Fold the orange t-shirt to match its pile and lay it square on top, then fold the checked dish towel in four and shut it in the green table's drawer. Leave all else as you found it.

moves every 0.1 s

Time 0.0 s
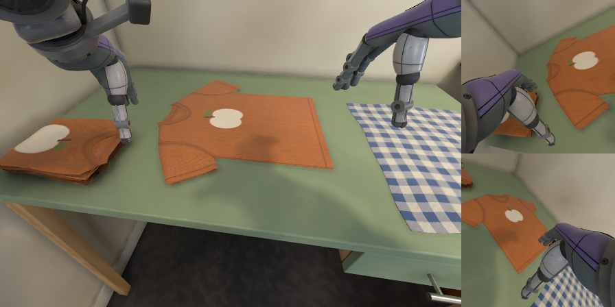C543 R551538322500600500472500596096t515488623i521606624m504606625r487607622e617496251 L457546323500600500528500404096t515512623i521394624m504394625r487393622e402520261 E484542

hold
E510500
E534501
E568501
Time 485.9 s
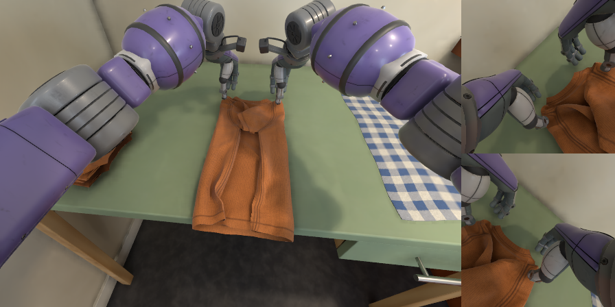C546 R532578383500600496499504600044t515517624i521576625m504576625r487577622e564535292 L497578388498600497466497406044t515483624i521424625m504424625r487423622e454539302 E506546

R500507500499500500500 L501508499
R500506500499500500500 L501505499499500500500
L500503500
hold
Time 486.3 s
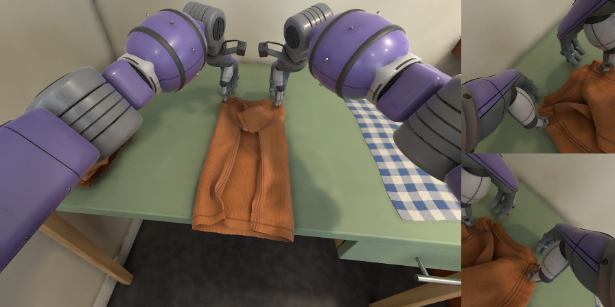C546 R532580383500600495499505600044t515517624i521576625m504576625r487577622e563536292 L497580388499600495466495406044t515483624i521424625m504424625r487423622e455539302 E506546

L500500500
hold
L500501500
R500503500 L500503500
R500506500 L500506500
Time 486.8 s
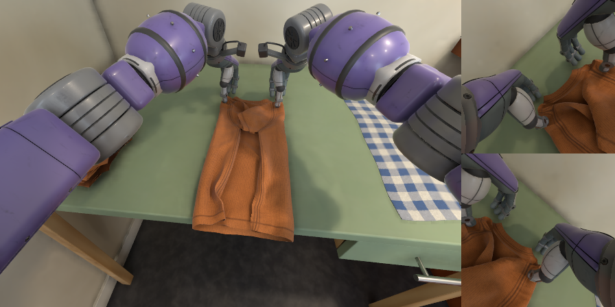C546 R532580383500600495499505600044t515517624i521576625m504576625r487577622e563536292 L498580388499600495466495406044t515483624i521424625m504424625r487423622e455540302 E506546

R500508500 L500507500
R500507499 L500507500
R500506499 L500505500
R500504500 L500504500
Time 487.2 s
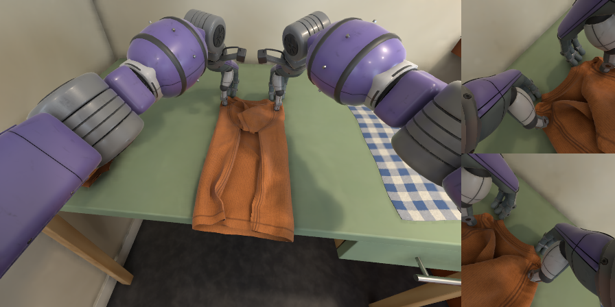C546 R532583382500600495499505600044t515517624i521576625m504576625r487577622e563538292 L498583388499600495466495406044t515483624i521424625m504424625r487423622e455541302 E506546

R500503500 L500503500
R500503500 L499503500
L499504500
hold
R500504500
hold
Rt501500501
Ri501500500m501501500 L500504500i499501500
hold
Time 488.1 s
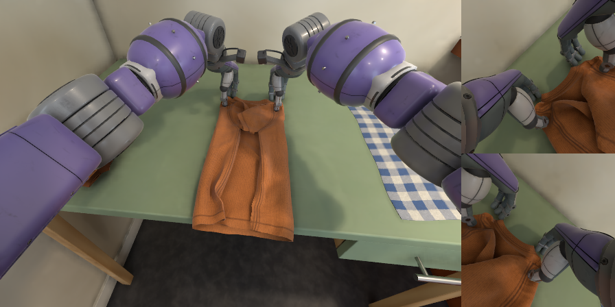C546 R532583383500600495499505600043t515518625i521576625m504576625r487577622e563538292 L498583388499600496466496406044t515483624i521424625m504424625r487423622e455541302 E506546

Rt501499500
L499504500
Rm499500500
Rt500501500i500498500m499498500r500498500 Lt500498500i500502500m500502500r500501500
R500503500t500506499i499497500r500495500 Lt501493499i500503500r500505500
Rt501512498i499494499m500497499r500495500 L499504499t501486498i500508499m500503499
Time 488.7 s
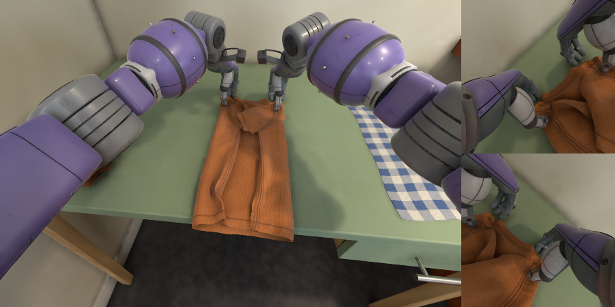C546 R532583383500600495499505600040t515520624i521575625m504575625r487573622e563538292 L498583388499600496466496406039t515479624i521425625m504425625r487426622e455541302 E506546

R501503499t502520496i499490498m500495499r500496500 Lt502478495i500512498m500505499r500504500
R501503499t502521495i500488498m500494499r500497500 L499503499t501480495i500512498m500506499r500503500
Rt501516496i500491499m500494499r500497500 L499503499t501486496i500509498m500507499r500504500
R500502499i500494499m500495499r500495500 L499502498t500495499i500505499r500505500
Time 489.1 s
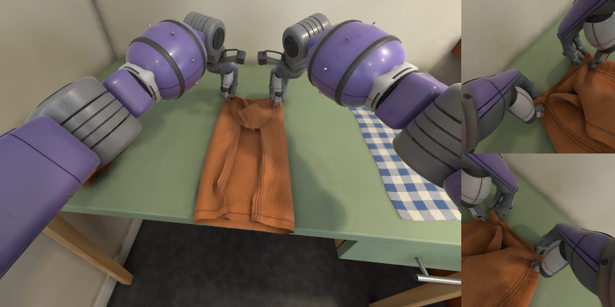C546 R532583382500600495499505600010t516540620i521563623m504568624r487569622e563538292 L497584388499600496466496406008t517458619i521437623m504433623r487431622e454542302 E506546

Rt500501501i500498500m500496500r500495500 L499502498t500502502i500502501r500505500
R500502499t500498502r500495500 L499502499t499505503i500500501m500502501r500505500
R501503499t500495502i500500501 L499503499t499506503
R501503499m500499501r500497500 Lr500504500
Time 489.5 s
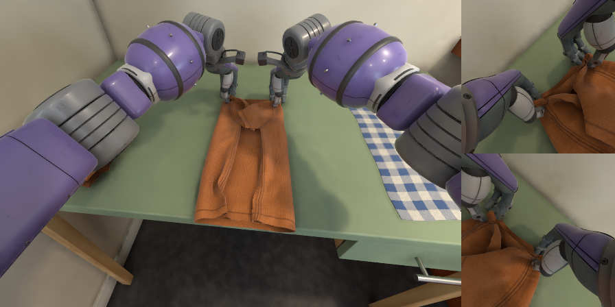C546 R532583382500600495499505600009t516540621i521563624m504566624r487564622e564539292 L497583387499600496466496406010t516461622i521438624m504435624r487437622e453543302 E506546

R500503498t499494503i500500501 L499503499t500505502i500499501
Rt499496502r500498500 L499503499t500503501i500500501m500501501
R500504498t500502500i500497499m500497499r500498500 L499503498t500499500i500503500m500502500
Rt500504499i500495499m500496499r500498500 Lt500496499i500505499m500503500r500501500
